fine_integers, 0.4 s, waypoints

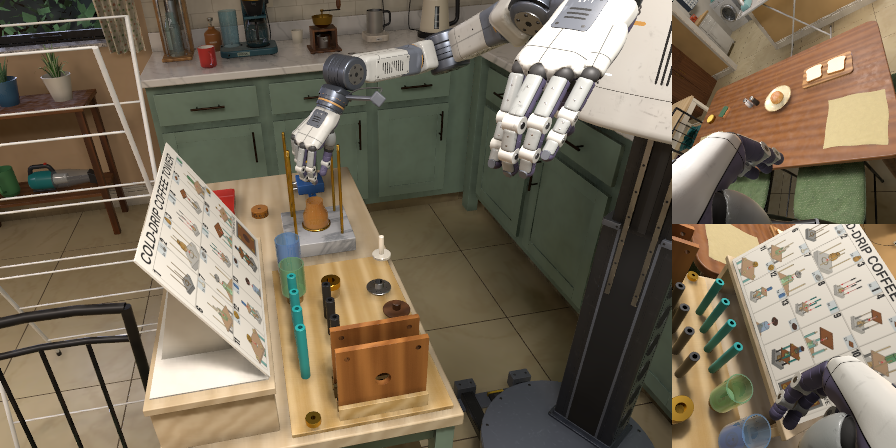R 397 -509 282, 2 -10 -99, 98 20 0, 24, tips 15 28 124, 24 66 125, 6 66 125, -10 40 66, -21 39 60. L 539 57 562, 0 0 -100, -100 0 0, 96, tips 15 12 123, 21 -106 124, 4 -106 125, -13 -107 122, -28 -104 102. Base. Camera 999 305 773, -53 -67 -52, -76 64 -5
39718,-50941,28187,19294,23733,-1052,2368,1499,2758,12416,2376,6616,12534,644,6636,12540,-975,4044,6589,-2136,3895,5978,53885,5699,56223,-22211,22203,-11,9600,1507,1198,12309,2108,-10565,12424,399,-10619,12530,-1253,-10688,12155,-2813,-10439,10221,0,0,0

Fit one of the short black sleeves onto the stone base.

46850,-41126,18541,17986,25415,-232,2364,1506,2772,12427,2341,6624,12542,641,6627,12519,-982,4052,6525,-2146,3902,5926,53917,5698,56201,-22216,22212,-16,9600,1507,1197,12309,2108,-10565,12424,399,-10619,12530,-1252,-10688,12155,-2813,-10439,10221,3,-3,1
